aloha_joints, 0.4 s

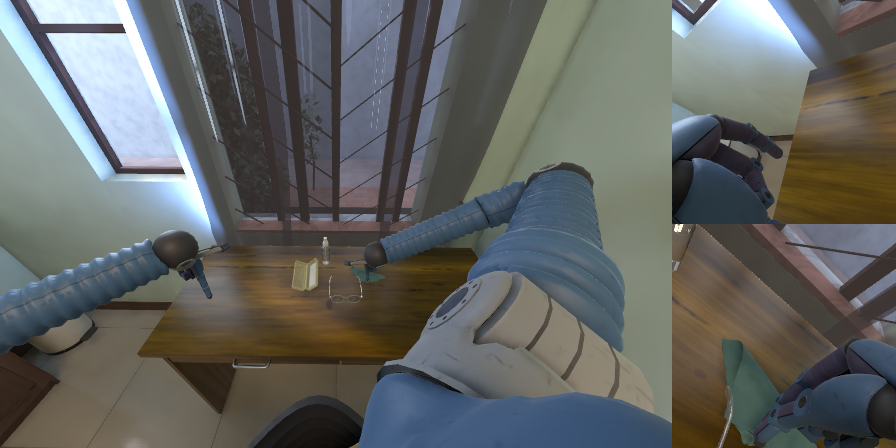R joints 20 91 -62 124 25 -65 115, 420 -610 30, -2 2 -100, 59 -81 -3, 0, tips 16 37 144, 17 47 142, 6 36 73, -9 36 58. L joints 80 22 -92 106 42 -85 88, 680 -86 211, 0 0 -100, -100 0 0, 85, tips 15 27 139, 15 -111 142, 6 -34 80, -8 -31 71. Torso joints 453. Camera 59 -67 767, 58 -57 -59, -70 -72 0
[1.399, 0.380, -1.604, 1.856, 0.741, -1.479, 1.531, 0.73, 0.015, 0.027, 0.139, 0.015, -0.111, 0.142, 0.006, -0.034, 0.080, -0.008, -0.031, 0.071, 0.357, 1.596, -1.076, 2.165, 0.442, -1.141, 2.001, 0.00, 0.016, 0.037, 0.144, 0.017, 0.047, 0.142, 0.006, 0.036, 0.073, -0.009, 0.036, 0.058, 0.453]

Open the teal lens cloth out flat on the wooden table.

[1.399, 0.380, -1.604, 1.856, 0.740, -1.479, 1.531, 0.73, 0.015, 0.027, 0.139, 0.015, -0.111, 0.142, 0.007, -0.034, 0.080, -0.008, -0.031, 0.070, 0.360, 1.605, -1.072, 2.169, 0.453, -1.139, 1.996, 0.00, 0.016, 0.053, 0.142, 0.018, 0.033, 0.135, 0.007, 0.036, 0.069, -0.009, 0.036, 0.058, 0.453]
